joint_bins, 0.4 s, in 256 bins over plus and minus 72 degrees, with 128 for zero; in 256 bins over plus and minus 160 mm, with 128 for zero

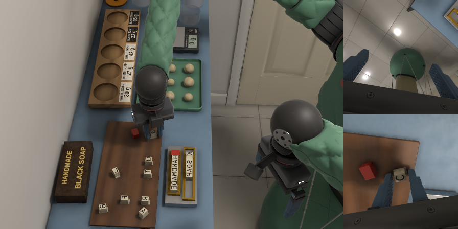R joints 126 36 -130 110 -67 65 153, 728 -154 30, 0 0 -100, -100 7 0, 28. L joints 125 56 -99 121 -63 98 -115, 595 241 250, 0 0 -100, 0 -100 0, 110. Torso joints 493. Camera 974 611 1038, -24 -61 -76, -93 36 1

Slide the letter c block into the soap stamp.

128 128 128 128 128 128 128 0 128 128 128 128 128 128 128 255 128
